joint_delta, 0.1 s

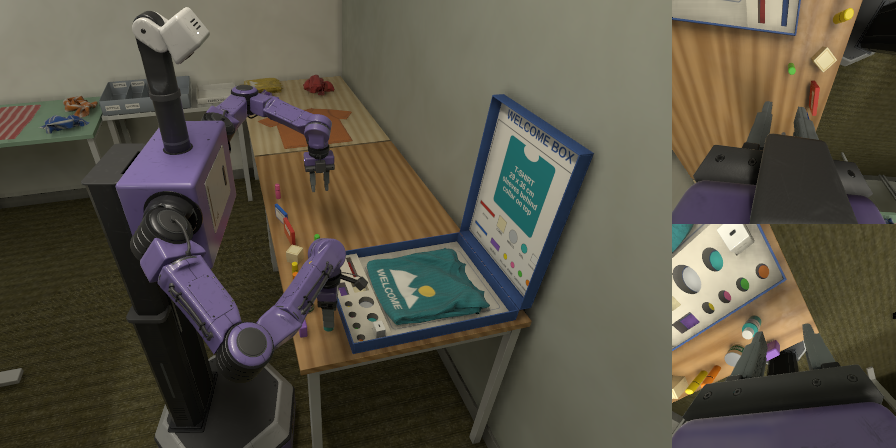R joints 53 45 104 117 24 111 37, 409 -138 139, 3 -3 -100, -8 -100 3, 51. L joints 57 87 119 132 52 108 110, 372 321 261, 0 0 -100, -99 -16 0, 33. Torso joints 816. Base. Camera 428 -966 1056, 0 80 -59, 100 0 0

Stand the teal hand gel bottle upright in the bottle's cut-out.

R513449476467514485444500 B500500500
